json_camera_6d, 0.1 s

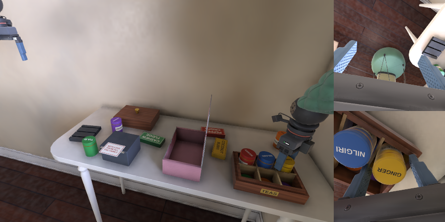R 416 180 596, -1 88 47, 87 -23 44, 68. L -686 -235 741, -2 88 47, 100 1 2, 110. Base. Camera 505, 1 -88 -47
{"right": {"position": [0.416, 0.180, 0.596], "rotation": [-0.497, -0.415, 0.762, 0.868, -0.229, 0.441], "gripper": 0.068}, "left": {"position": [-0.686, -0.235, 0.741], "rotation": [-0.015, -0.473, 0.881, 1.000, 0.007, 0.021], "gripper": 0.110}, "base": [0.000, 0.000, 0.000]}

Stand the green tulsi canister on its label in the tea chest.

{"right": {"position": [0.415, 0.163, 0.587], "rotation": [-0.497, -0.416, 0.762, 0.868, -0.229, 0.441], "gripper": 0.068}, "left": {"position": [-0.686, -0.235, 0.741], "rotation": [-0.015, -0.473, 0.881, 1.000, 0.007, 0.021], "gripper": 0.110}, "base": [0.000, 0.000, 0.000]}
